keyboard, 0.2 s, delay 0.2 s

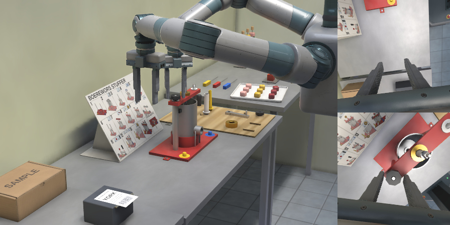R 24 643 2109, 0 100 0, 98 0 18, 52. L -80 570 1824, 0 100 0, 89 0 -46, 57. Camera 884, 0 32 95, 100 0 0

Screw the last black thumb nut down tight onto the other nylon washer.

R> d17 r18 w11 q7
